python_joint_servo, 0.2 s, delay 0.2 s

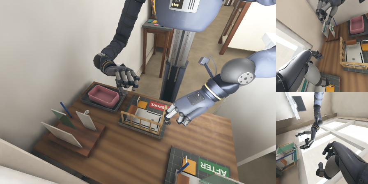R joints 11 21 -18 99 -72 46 73, 528 -38 1146, 61 64 -47, -14 66 73, 17, tips 17 24 106, 17 69 108, 6 44 74, -10 40 66, -21 39 60. L joints 89 52 -115 111 63 -31 25, 498 150 1089, -1 0 -100, -68 73 0, 75, tips 15 -2 124, 24 -92 125, 7 -91 126, -10 -41 66, -21 -39 59. Torso joints 924. Base. Camera 784 135 1487, -60 -33 -73, -47 88 -1
right.servo_j([0.187, 0.371, -0.318, 1.722, -1.255, 0.806, 1.269])
right.gripper.move(0.017)
right.move_thumb(0.017, 0.024, 0.106)
right.move_index(0.017, 0.069, 0.108)
right.move_middle(0.006, 0.044, 0.074)
right.move_ring(-0.010, 0.040, 0.066)
right.move_little(-0.021, 0.039, 0.060)
left.servo_j([1.554, 0.911, -2.007, 1.940, 1.108, -0.547, 0.442])
left.gripper.move(0.075)
left.move_thumb(0.015, -0.002, 0.124)
left.move_index(0.024, -0.092, 0.125)
left.move_middle(0.007, -0.091, 0.126)
left.move_ring(-0.010, -0.041, 0.066)
left.move_little(-0.021, -0.039, 0.059)
torso.move(0.924)
base.move(0.000, 0.000, 0.000)

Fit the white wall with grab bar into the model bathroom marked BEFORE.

right.servo_j([0.243, 0.361, -0.271, 1.703, -0.775, 0.307, 0.901])
right.move_index(0.018, 0.070, 0.107)
right.move_little(-0.021, 0.039, 0.059)
left.servo_j([1.554, 0.910, -2.007, 1.939, 1.108, -0.548, 0.442])
left.move_middle(0.007, -0.092, 0.126)
left.move_little(-0.021, -0.040, 0.059)
